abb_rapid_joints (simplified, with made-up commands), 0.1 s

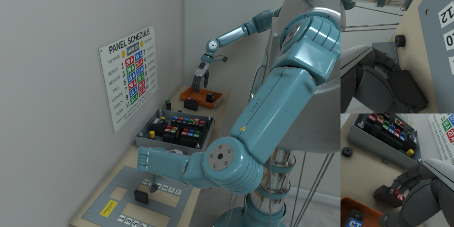R joints 55 70 -80 99 103 -41 -53, 398 -315 105, -1 -3 -100, 41 91 -4, 51, tips 15 14 125, 24 79 126, 6 80 125. L joints 29 46 -54 78 114 -61 -156, 393 196 24, 46 -51 -73, 74 68 0, 75, tips 15 0 124, 24 -90 125, 6 -90 125. Torso joints 451. Base. Camera 137 806 631, 32 -80 -51, -94 -35 -3
T_ROB_R: MoveAbsJ [55.0,70.3,-79.9,98.7,102.9,-41.5,-53.2], v10, fine, tool0;
T_ROB_R: g_MoveTo 51.3;
T_ROB_R: Set_thumb [15.0,13.6,124.7];
T_ROB_R: Set_index [24.1,79.4,125.6];
T_ROB_R: Set_middle [6.4,80.4,125.5];
T_ROB_L: MoveAbsJ [29.2,46.3,-54.5,77.6,114.5,-61.2,-156.0], v10, fine, tool0;
T_ROB_L: g_MoveTo 74.9;
T_ROB_L: Set_thumb [15.3,-0.5,124.4];
T_ROB_L: Set_index [23.7,-90.5,125.4];
T_ROB_L: Set_middle [6.5,-90.3,125.2];
Set_torso [450.9];
Set_base [0.0,0.0,0.0];

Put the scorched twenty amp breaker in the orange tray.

T_ROB_R: MoveAbsJ [56.8,66.6,-81.3,104.0,94.1,-42.9,-43.8], v300, fine, tool0;
T_ROB_R: g_MoveTo 54.6;
T_ROB_R: Set_thumb [14.7,11.8,124.6];
T_ROB_R: Set_index [23.8,81.5,125.3];
T_ROB_R: Set_middle [6.3,81.6,125.1];
T_ROB_L: MoveAbsJ [29.4,47.6,-54.2,80.0,114.3,-61.1,-154.2], v100, fine, tool0;
T_ROB_L: g_MoveTo 90.3;
T_ROB_L: Set_thumb [15.3,7.5,124.4];
T_ROB_L: Set_index [23.7,-99.5,125.4];
T_ROB_L: Set_middle [6.5,-100.3,125.2];
Set_base [0.0,-0.1,0.0];
